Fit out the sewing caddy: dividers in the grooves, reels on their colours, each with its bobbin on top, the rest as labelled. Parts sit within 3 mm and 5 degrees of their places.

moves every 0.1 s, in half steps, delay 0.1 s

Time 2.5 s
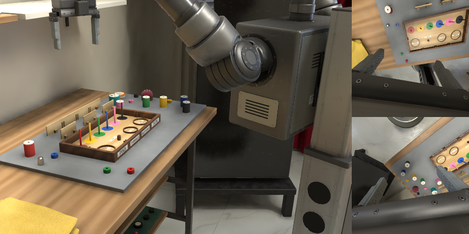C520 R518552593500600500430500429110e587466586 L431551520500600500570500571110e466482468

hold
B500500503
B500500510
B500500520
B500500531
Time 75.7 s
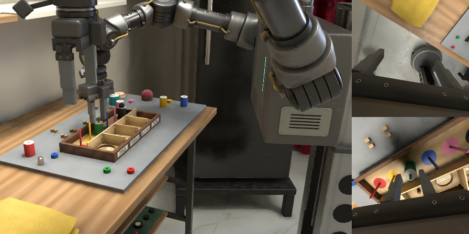C520 R436614549500600500559500581037e487526581 L458551414500600500508500600110e518482397

R531470547500500500511e520464561
R548488573
R557494588
R564498597
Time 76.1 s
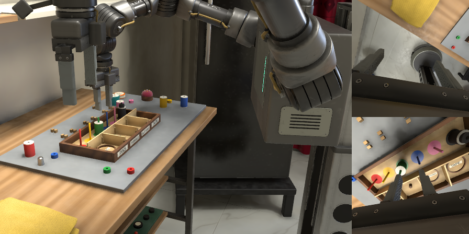C520 R441608557499600500559500581044e490521592 L458551414500600500508500600110e518482397

R565500598
R566502596
R567504598
R565506598e562496591
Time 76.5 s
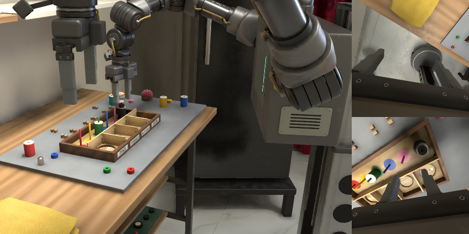C520 R456608579499600500559500581048e503519619 L458551414500600500508500600110e518482397

R565508598
R564508597
R564508597
R564510595
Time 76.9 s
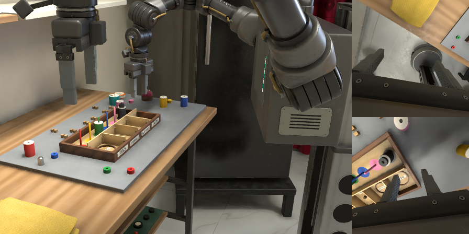C520 R469610599499600500559500581048e517520637 L458551414500600500508500600110e518482397

R564512595
R563516593e578518562
R559520588e575520555
R548522568e560520541
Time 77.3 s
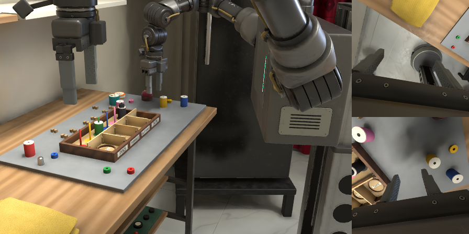C520 R480612616499600500559500581048e529524647 L458551414500600500508500600110e519482397

R532520546
R514512523
hold
R500500500
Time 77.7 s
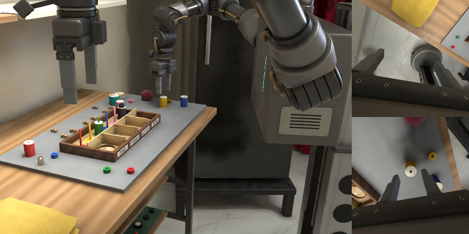C520 R488616627500600500559500581048e538527654 L458550414500600500508500600110e519482397

hold
hold
R500520500
R500540500
